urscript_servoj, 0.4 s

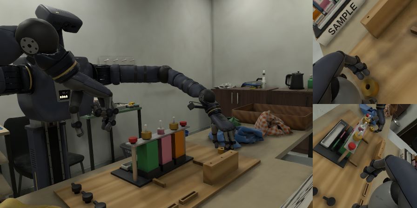R joints 98 51 -89 82 122 -74 -52, 568 -226 1028, 0 0 -100, 17 99 0, 50, tips 15 14 124, 23 79 126, 6 79 125, -10 41 66, -21 39 59. L joints 88 48 -110 71 101 -33 -7, 671 312 834, 0 0 -100, -90 43 0, 43, tips 15 -17 124, 24 -76 125, 7 -76 125, -10 -40 66, -21 -39 59. Torso joints 647. Base. Camera 1003 -551 1153, -60 79 -14, 80 60 -5
servoj([1.7157, 0.8957, -1.5564, 1.4259, 2.1336, -1.2898, -0.9007]) # right
rq_move(122) # right
set_thumb([0.015, 0.014, 0.124]) # right
set_index([0.023, 0.079, 0.126]) # right
set_middle([0.006, 0.079, 0.125]) # right
set_ring([-0.010, 0.041, 0.066]) # right
set_little([-0.021, 0.039, 0.059]) # right
servoj([1.5444, 0.8424, -1.9182, 1.2336, 1.7568, -0.5750, -0.1170]) # left
rq_move(140) # left
set_thumb([0.015, -0.017, 0.124]) # left
set_index([0.024, -0.076, 0.125]) # left
set_middle([0.007, -0.076, 0.125]) # left
set_ring([-0.010, -0.040, 0.066]) # left
set_little([-0.021, -0.039, 0.059]) # left
set_torso([0.647])
set_base([0.000, 0.000, 0.0000])

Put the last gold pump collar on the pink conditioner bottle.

rq_move(121) # right
set_ring([-0.010, 0.041, 0.065]) # right
servoj([1.5271, 0.8376, -1.9154, 1.2253, 1.7547, -0.5625, -0.1215]) # left
rq_move(174) # left
set_thumb([0.015, -0.023, 0.124]) # left
set_index([0.024, -0.069, 0.125]) # left
set_middle([0.007, -0.067, 0.125]) # left
